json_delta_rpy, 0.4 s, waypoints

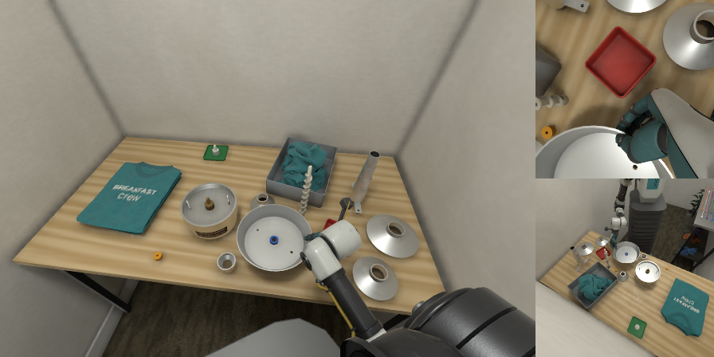R 360 -301 85, 70 35 -63, -30 -64 -70, 0, tips 15 42 122, 20 54 124, 4 57 124, -13 57 122, -28 56 109. Base. Head -23 46. Camera 65 -35 750, 64 -27 -72, -39 -92 0

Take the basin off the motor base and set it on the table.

{"arm": {"position": {"x": -11.5, "y": -6.3, "z": -24.6}, "rotation": {"roll": 0.5, "pitch": -0.2, "yaw": -4.7}, "thumb": {"thumb_x": 6.7, "thumb_y": 37.4, "thumb_z": -24.7}, "index": {"index_x": -0.3, "index_y": -20.7, "index_z": -10.4}, "middle": {"middle_x": 1.0, "middle_y": -13.5, "middle_z": -7.0}, "ring": {"ring_x": 1.0, "ring_y": -7.0, "ring_z": -3.0}, "little": {"little_x": 0.1, "little_y": 0.0, "little_z": 0.0}}, "base": {"forward": -0.1, "left": 0.2, "turn_left": 0.0}, "head": {"pan": 0.1, "tilt": 0.0}}
